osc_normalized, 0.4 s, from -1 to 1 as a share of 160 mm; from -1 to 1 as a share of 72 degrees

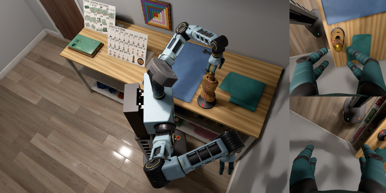R 333 -342 491, 0 0 -100, 0 100 0, 112, tips 19 -66 131, 19 66 131, -19 66 131, -19 -66 131. L 388 212 422, 0 0 -100, 68 74 0, 49, tips 19 33 131, 19 -32 132, -19 -32 131, -19 32 131. Base. Camera 140 -591 1504, -14 51 -85, 99 1 -16

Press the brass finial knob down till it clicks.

[-0.004, 0.001, 0.001, 0.000, 0.000, 0.000, -1.00, 0.000, 0.000, 0.000, 0.000, 0.000, 0.000, 0.000, 0.000, 0.000, 0.000, 0.000, 0.000, -0.378, 0.259, 0.070, 0.000, 0.000, 0.000, 0.10, 0.000, 0.000, 0.000, 0.000, 0.000, 0.000, 0.000, 0.000, 0.000, 0.000, 0.000, 0.000, 0.000, 0.000, 0.000]
